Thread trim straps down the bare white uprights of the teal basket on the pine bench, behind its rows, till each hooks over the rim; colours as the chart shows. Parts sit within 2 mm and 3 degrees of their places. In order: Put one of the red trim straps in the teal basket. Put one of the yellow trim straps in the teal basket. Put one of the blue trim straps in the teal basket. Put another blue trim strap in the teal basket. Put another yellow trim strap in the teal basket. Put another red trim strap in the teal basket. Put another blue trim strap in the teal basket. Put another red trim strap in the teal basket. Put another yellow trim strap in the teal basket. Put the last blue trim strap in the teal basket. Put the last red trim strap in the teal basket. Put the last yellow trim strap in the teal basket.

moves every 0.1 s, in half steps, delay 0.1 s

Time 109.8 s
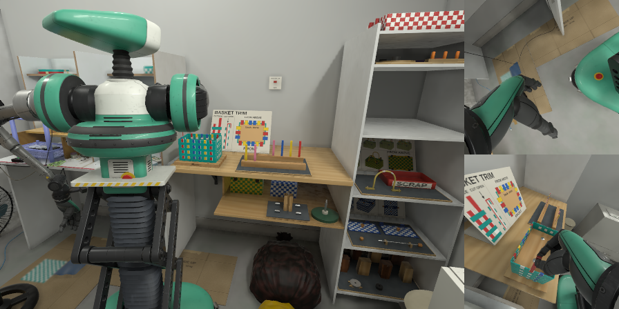C517 R427558605510593534598498478000t515537625i516554626m506545563r490542556l478542551e453513532 L319659484501587450502450413096t515512623i521394624m504394625r487393622l472396602e283532464

R500564500t503513496i502488496r500501500
R503562499
R501556498
R501546498
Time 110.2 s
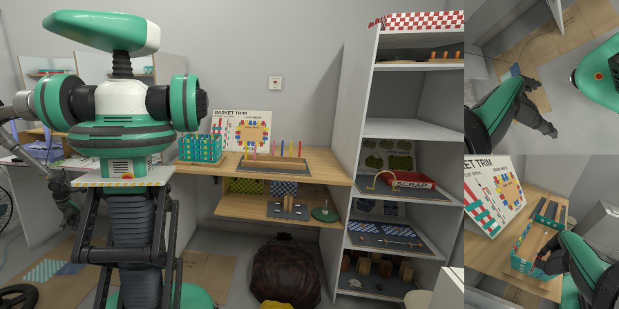C517 R426570605510594534598498478000t515538625i516555626m506545563r490543556l478542551e452520532 L319660484501587450502450413096t515512623i521394624m504394625r487393622l472396602e283532464

R500538500
R503528499e501524498
R503520499e503522499
R505514499
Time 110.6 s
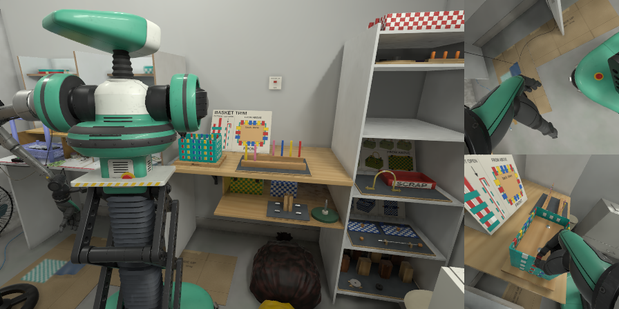C517 R427580605510593534598498478000t516538625i516555626m506545563r490543556l478542551e452526532 L319659484501587450502450413096t515512623i521394624m504394625r487393622l472396602e283532464

R505510499
hold
hold
Rt501510497i501492497
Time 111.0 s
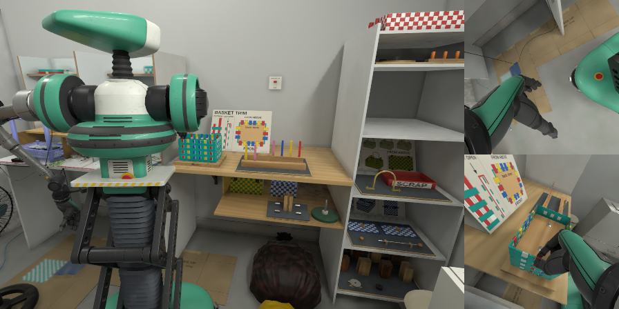C517 R427582605510593534598498478000t516537625i516554626m506545563r490543556l478542551e452527532 L319660484501587450502450413096t515512623i521394624m504394625r487393622l472396602e283532463

Rt500504499i500497499
Rt500499500i500501500
Rt500499500i500502500
Rt500499500i500502500
Rt500499499i499503500
Rt500496499i499507500m500500502r500499501l500499501
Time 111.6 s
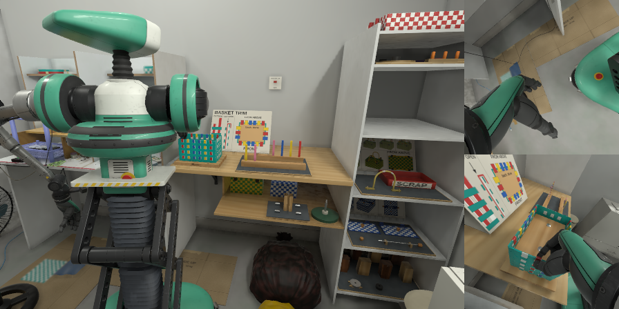C517 R427582605510593534598498478001t516533625i516555626m506545563r490543556l478542551e453527532 L319660484501587450502450413096t515512623i521394624m504394625r487393622l472396602e283532463

Rt500495499i499507500m500501504r500500503l500499504
Rt499496499m500500505r500499504l500499503
Rt499500500m500498508r500497504l501499505
Rt499502500m500497505r500498506l501499504
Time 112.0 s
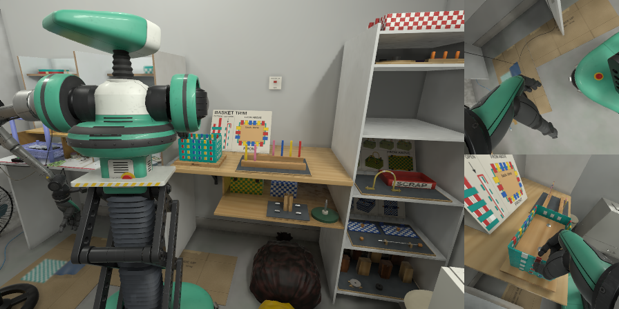C517 R428582605510593534598498478009t516529624i515562626m506546566r490542559l478540554e453527532 L320659484501587450502450413096t515512623i521394624m504394625r487393622l472396602e283532463

Rm500500503l501499504
Rm500500502
Rm500500502r500500502
R500496500m500500502l500500501
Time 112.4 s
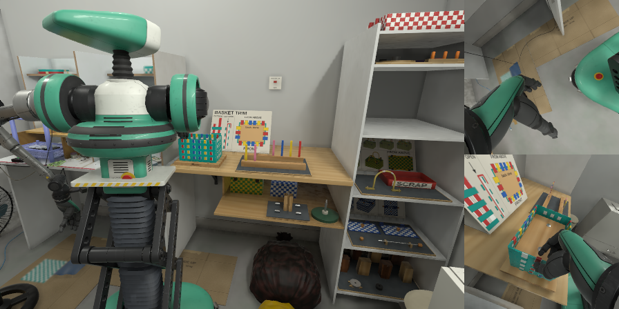C517 R427582605510593534598498478007t515531624i515563626m506544572r490540565l479539559e453527532 L319659484501587450502450413096t515512623i521394624m504394625r487393622l472396602e283532463

R501476498
R507456497500498500500m500500501
R527452493502486501500
R549458485503474502500
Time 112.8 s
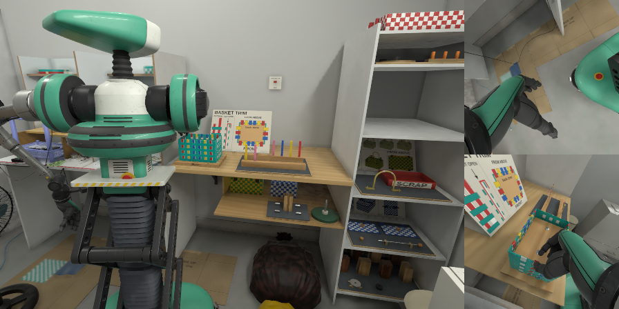C517 R428576605509593535598498480007t515531624i515563626m506543574r490540566l478539560e455525532 L319660484501587450502450413096t515512623i521394624m504394625r487393622l472396602e283532463

R569474479502468504500
R577488474502464504500
R579496473502462504500e632484470
R578498475502464504500e624482458
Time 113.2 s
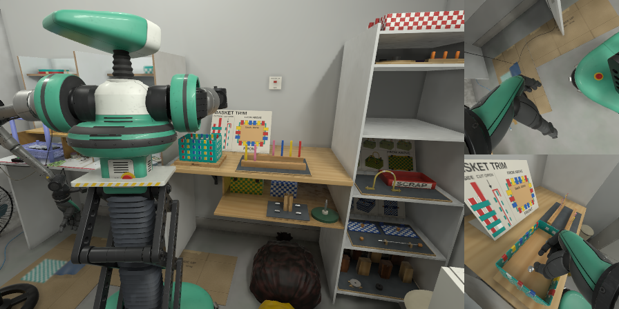C517 R440572601500593538600500501007t515531624i515563626m506543574r490540566l478539560e482521532 L320659484501587450502450413096t515512623i521394624m504394625r487393622l472396602e283532463

R577500474502464504500
R577500474505464503500
R579500473505464503500
R579500473502464504500
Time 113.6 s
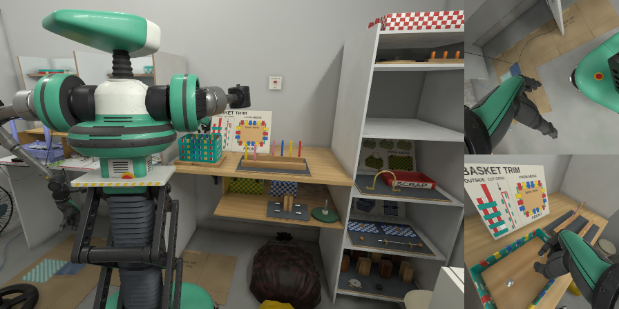C517 R457572595487591539596502529007t515531624i515563626m506543574r490540566l478539560e507519521 L319660484501587450502450413096t515512623i521394624m504394625r487393622l472396602e283532464

R578500475502464504500
R577500477502462504500e581498401
R577498477505462503500e569496397
R578498475505464503500
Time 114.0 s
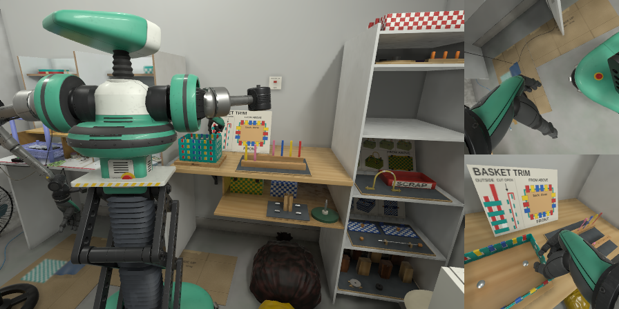C517 R475572589473590535582503557007t515531624i515563626m506543574r490540566l478539560e526519501 L319660484501587450502450413096t515512623i521394624m504394625r487393622l472396602e283532463

R578498475502464504500
R578500475502464504500
R577500477504464505500
R577502477505464503500
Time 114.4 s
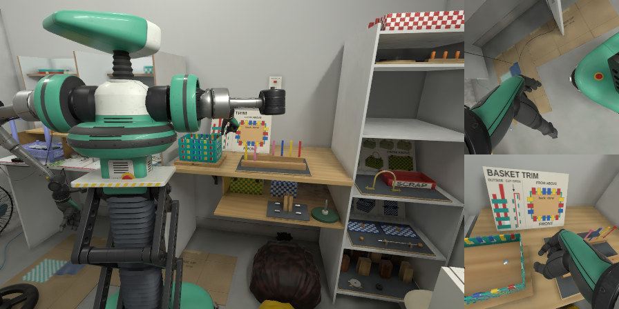C517 R489572584463588529566503575007t515531624i515563626m506543574r490540566l478539560e537520479 L319659484501587450502450413096t515512623i521394624m504394625r487393622l472396602e283532463

R577502477503462502500
R579500478503462502500
R579502478505464503500
R574508477504464505500
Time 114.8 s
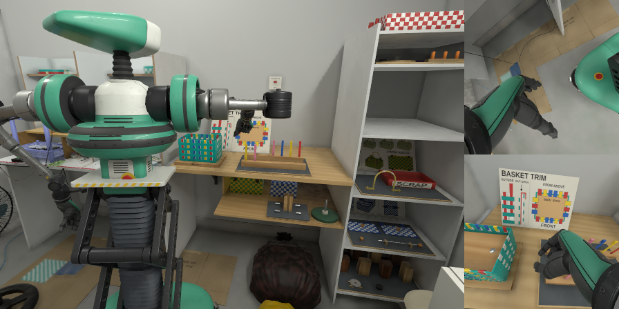C517 R508572578453586519540502591007t515531624i515563626m506543574r490540566l478539560e539521465 L319659484501587450502450413096t515512623i521394624m504394625r487393622l472396602e283532463

R562520482502466504500
R548526487503472502500
R526528492503484502500
R512526496502492501500
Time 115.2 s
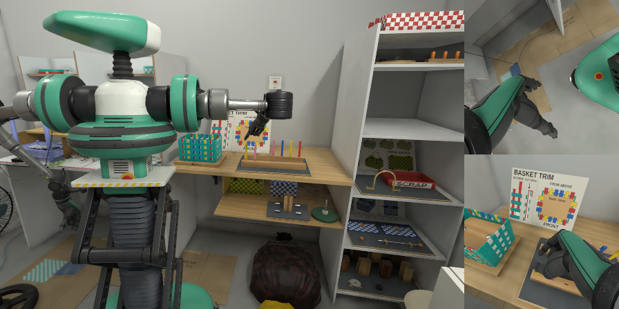C517 R520576574448585511520500598007t515531624i515563626m506543574r490540566l478539560e539522462 L320659484501587450502450413096t515512623i521394624m504394625r487393622l472396602e283532463

hold
R500504500
hold
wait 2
R498510499
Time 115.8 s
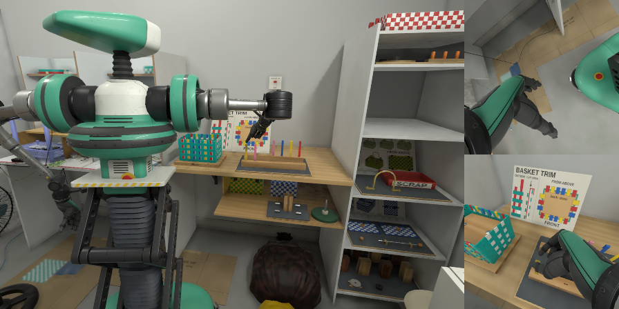C517 R521579574447584510518500598007t515531624i515563626m506543574r490540566l478539560e539522463 L319659484501587450502450413096t515512623i521394624m504394625r487393622l472396602e283532463

R496520500
R496526500
R500528500
R500522500
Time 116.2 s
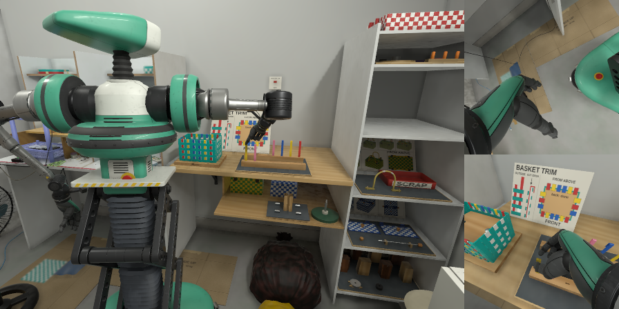C517 R520583574447585510518500598007t515531624i515563626m506543574r490540566l478539560e539522464 L319659484501587450502450413096t515512623i521394624m504394625r487393622l472396602e283532463

R500514500
hold
hold
hold
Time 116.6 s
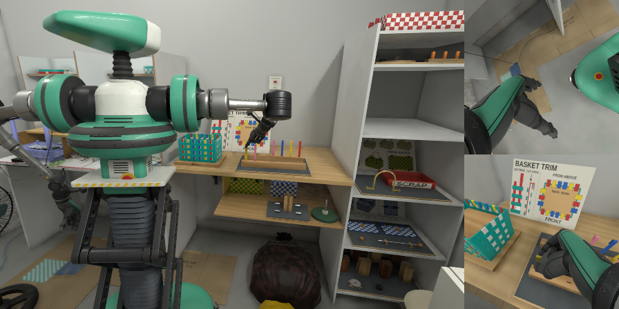C517 R520586574447584510518500598007t515531624i515563626m506543574r490540566l478539560e539522465 L320659484501587450502450413096t515512623i521394624m504394625r487393622l472396602e283532463

Rt500505500i501494500
R500500500
Rt500505500i501493500
Rt500504500i501494500
Rt500504500i501494499
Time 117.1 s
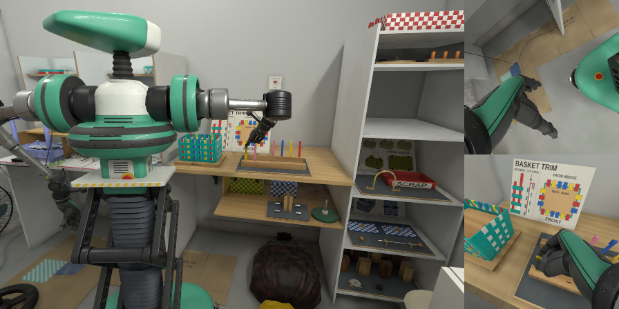C517 R520586574447585510518500598000t515535624i516557626m506543574r490540566l478539560e539522465 L319659484501587450502450413096t515512623i521394624m504394625r487393622l472396602e283532463

Rt500502499i500496498
Rt501506498i501493497m500500499r500500499l501500499
Rt501511496i501490496m500500497r500500497l501500497
Rt501512496i502489496
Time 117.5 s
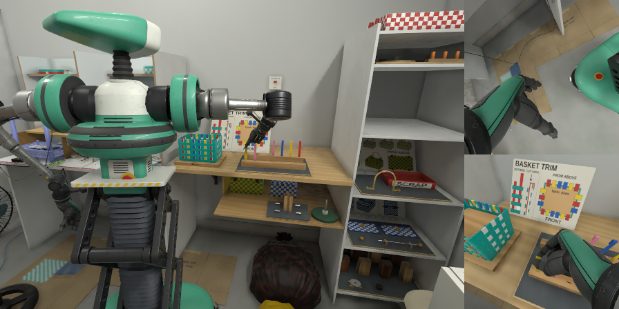C517 R520586574447585510518500598000t515536624i516555625m506543574r490540566l479539560e539522465 L319659484501587450502450413096t515512623i521394624m504394625r487393622l472396602e283532463

Ri502489496m500500497r500500497l501500497
Rm500500497r500500497l501500497
Rm500500497
Rm500500497r500500497l500500498
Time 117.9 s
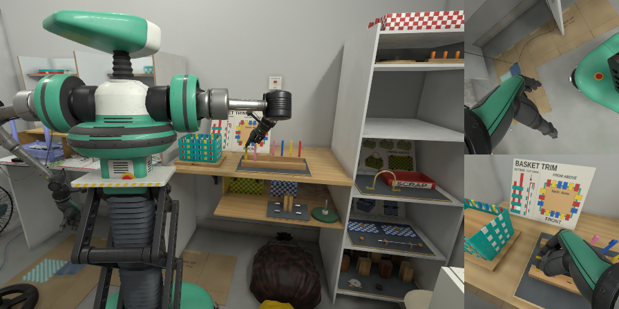C517 R520586574447585510518500598000t515537624i517554625m506543570r490540562l479539556e539522465 L319659484501587450502450413096t515512623i521394624m504394625r487393622l472396602e283532463

R500486500m500500497r500501497l500500498
R500458500
R500428500500504500500m500500497r500501498l500501498
R499408497500508500500
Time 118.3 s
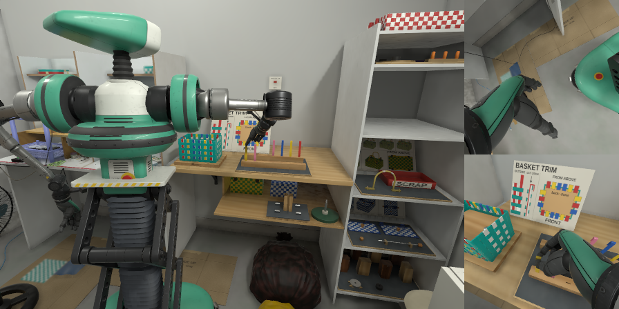C517 R520582574447584510518500598000t515537624i517554625m507543566r490540558l479539553e539522464 L320659484501587450502450413096t515512623i521394624m504394625r487393622l472396602e283532463

R499398497500516500500
R498398499500528500500m500501498r500501499l500501499
R487402502500536500500e501500479
R470408507500538500500e501500498
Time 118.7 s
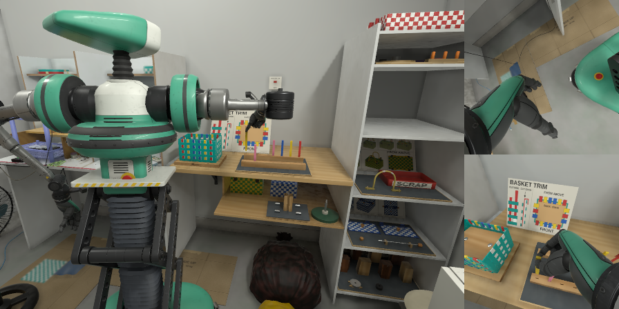C517 R520562574449585517530499595000t515537624i517554625m507544564r490541557l478541552e539520458 L319659484501587450502450413096t515512623i521394624m504394625r487393622l472396602e283532463

R449424518500538500500t502511497m500501499r499501499l500501499e502496520
R429446529500538500500
R414470534500538500500
R407486537500538500500
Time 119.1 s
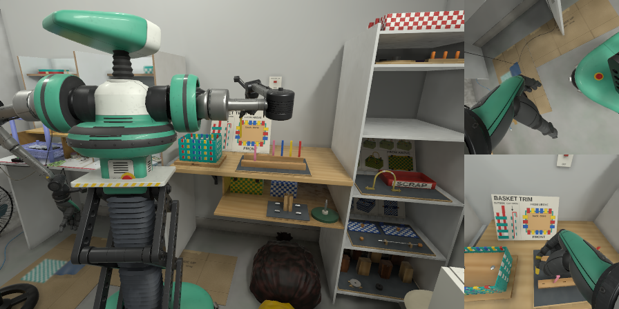C517 R511545578456585530556499583000t515537624i517554626m507545563r490542556l478542551e539520461 L319659484501587450502450413096t515512623i521394624m504394625r487393622l472396602e283532463

R405496538500538500500
R403500537500538500500e476484609
R403502537500540500500e461478619
R405500538500540500500e448474621
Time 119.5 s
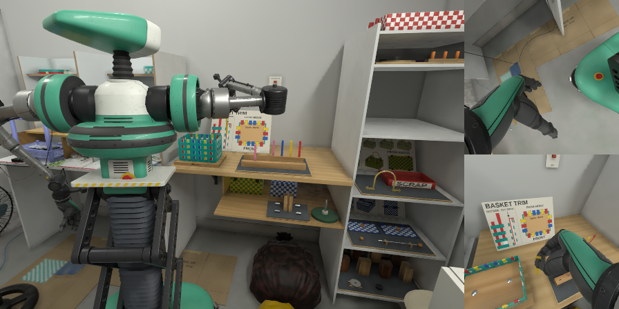C517 R491544586467585541577499564000t515537624i517555626m507545562r490542556l478542551e536517481 L320659484501587450502450413096t515512623i521394624m504394625r487393622l472396602e283532463

R405500538500538500500e431480622
R405498538500538500500e418482616
R404502535500538500500
R403500537500538500500
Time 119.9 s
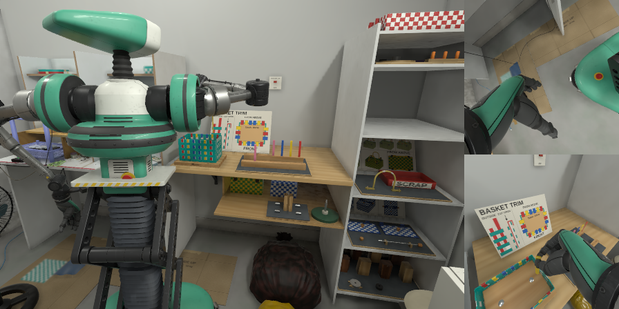C517 R471544595480585549592499539000t515537624i517555626m507545562r490542556l478542551e522513507 L320659484501587450502450413096t515512623i521394624m504394625r487393622l472396602e283532463

R402500539500538500500
R402500539500538500500
R403500537500538500500e358496561
R403500537500538500500e349496545
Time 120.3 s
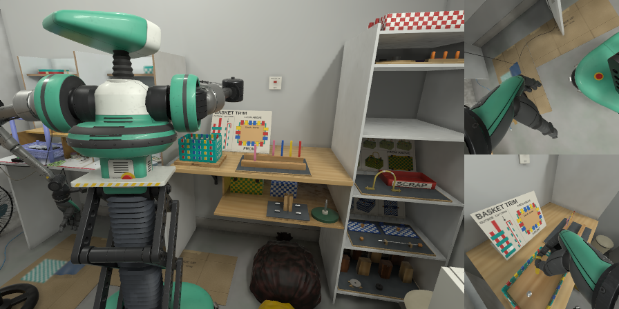C517 R451544603495585553599499511000t515537624i517555626m507545562r490542556l478542551e496511526 L319659484501587450502450413096t515512623i521394624m504394625r487393622l472396602e283532463

R408502536503536499500e345498528
R417510534503532499500e348502509
R436512525500524500500e369508496
R459516513500512500500
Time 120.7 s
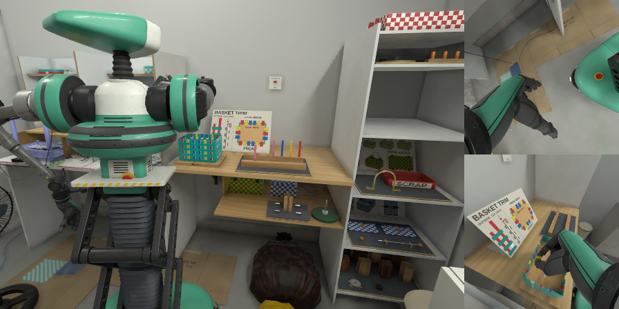C517 R432545611509585552599499484000t515537624i517555626m507545562r490542556l478542551e463511533 L319659484501587450502450413096t515512623i521394624m504394625r487393622l472396602e283532463

R481516507502504501500
hold
R501502503
hold
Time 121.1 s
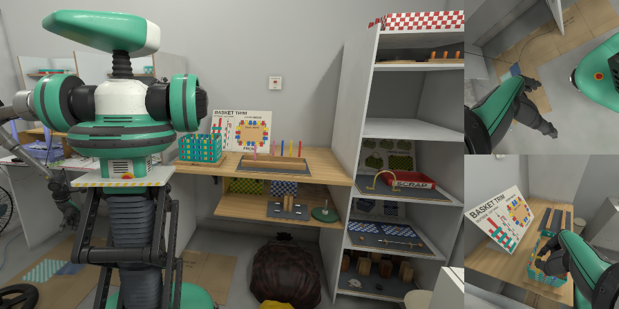C517 R426547613512585552598499478000t515537624i517555626m507545562r490542556l478542551e451513531 L319660484501587450502450413096t515512623i521394624m504394625r487393622l472396602e283532464

hold
hold
hold
hold
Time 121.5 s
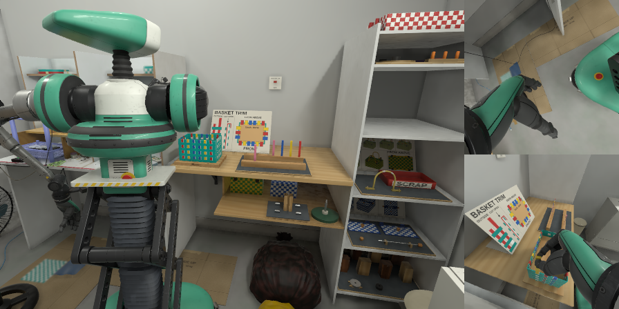C517 R426547613512585552598499478000t515537624i517555626m507545562r490542556l478542551e451513531 L319660484501587450502450413096t515512623i521394624m504394625r487393622l472396602e283532463

R501510498503500499500
R501518498503502499500
R503520499
R503518499
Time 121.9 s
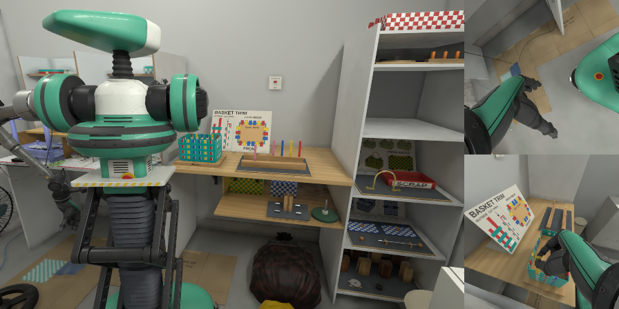C517 R426550613513584553597500477000t515537624i517555626m507545562r490542556l478542551e452514532 L319659484501587450502450413096t515512623i521394624m504394625r487393622l472396602e283532463

R508516498
R511512497
R513508498
R508510498
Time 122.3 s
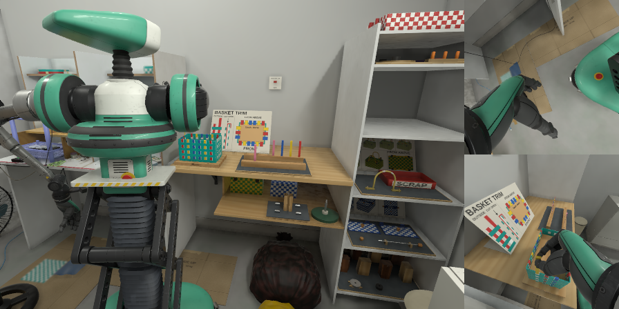C517 R428553613513584553597499477000t515537624i517555626m507545562r490542556l478542551e454516532 L319659484501587450502450413096t515512623i521394624m504394625r487393622l472396602e283532463

R504518498
R500526500
R497536501
R495546501
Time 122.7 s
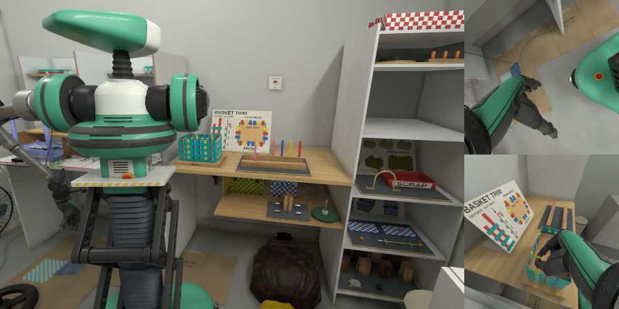C517 R429558613513584553597499477000t515537624i517555626m507545562r490542556l478542551e455518533 L319659484501587450502450413096t515512623i521394624m504394625r487393622l472396602e283532463

R496558502
R499564502t503511496r500501500
R500562500
R503556499e497520498
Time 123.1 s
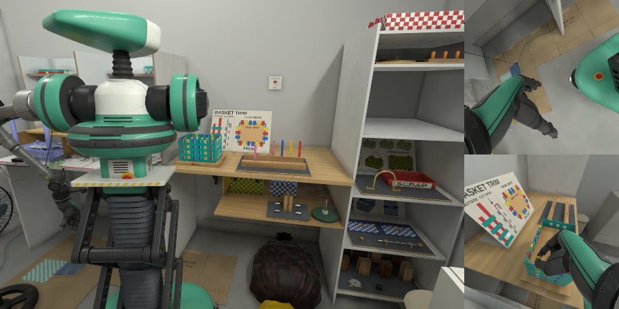C517 R428570613513584553597499477000t516537624i517555626m507545562r490543556l478542551e453524532 L319660484501587450502450413096t515512623i521394624m504394625r487393622l472396602e283532463

R501546498
R501538498
R503528499
R503522499
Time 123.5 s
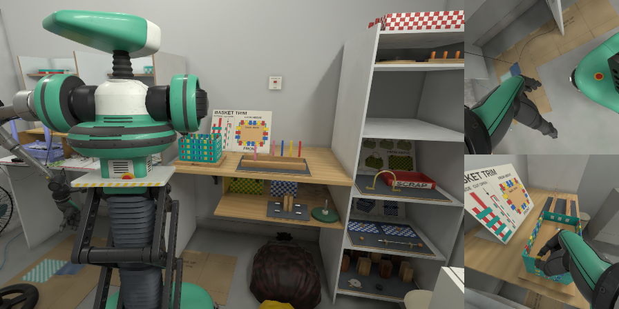C517 R428580613513584553597499477000t516537624i517554626m507545562r490543556l478542550e452529532 L319659484501587450502450413096t515512623i521394624m504394625r487393622l472396602e283532463

R504516498e504516498
R505508499e505516499
R504506500
hold
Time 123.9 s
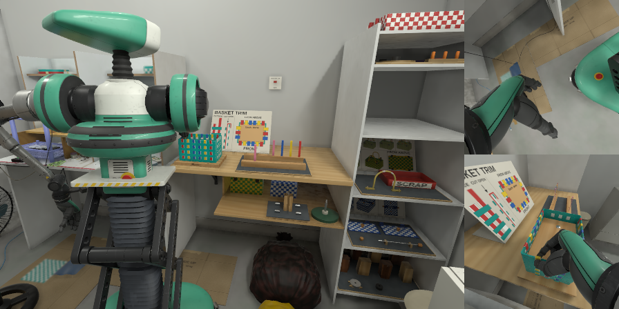C517 R429583613513584553597500478000t517536624i517553625m507545562r490543556l478542550e452531531 L319660484501587450502450413096t515512623i521394624m504394625r487393622l472396602e283532463

Rt500512496i501491497
hold
Rt500509497i501493498
Rt500503499i500498499
Rt500499500i500501500
Rt500499500
Rt500499500i500502500
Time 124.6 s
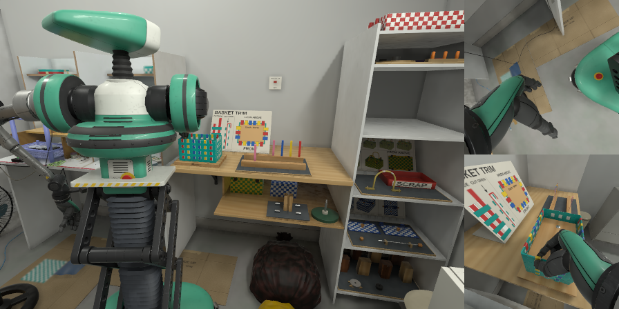C517 R429583613513584553597499478000t517535624i516554625m507545562r490543556l478542550e452532531 L319660484501587450502450413096t515512623i521394624m504394625r487393622l472396602e283532463

Rt500498500i500503500
Rt500496500i500507500m500500502r500499501l500499501
Rt499496500i499506500m500497504r500499502l501497503
Rt498496500i499505500m500497506r500498506l500499504
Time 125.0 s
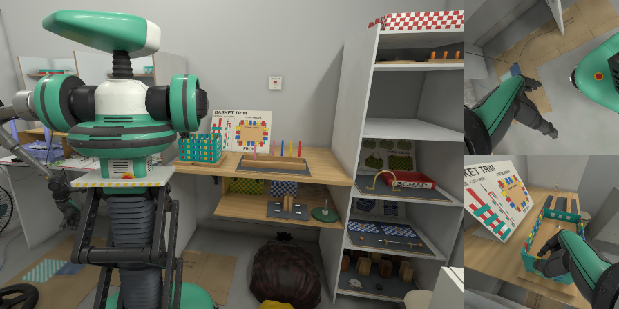C517 R429583613513584553597499477004t517532625i517557625m507545563r490543556l478542551e453532531 L319659484501587450502450413096t515512623i521394624m504394625r487393622l472396602e283532463

R500498500t499499500m500499504r500499504l501498504
Rt499502500m500500503l501499505
Rm500500502r500498503
Rm500500502r500498503l500500503
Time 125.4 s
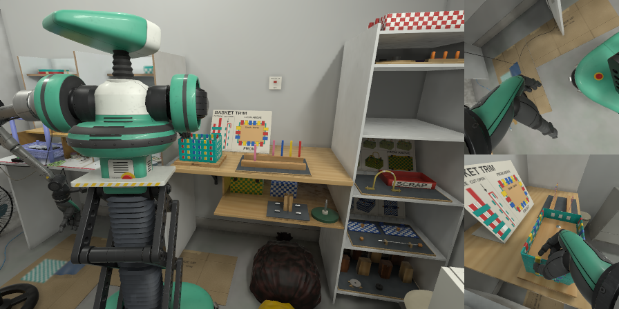C517 R429583613513584553597499477008t515529625i516562625m507543568r490541561l478539556e453532531 L319659484501587450502450413096t515512623i521394624m504394625r487393622l472396602e283532463

Rm500500502r500499503l500500502
R500494500m500500502r500500502
R503476499m500500502
R510456499498498499500m500500502r500501501
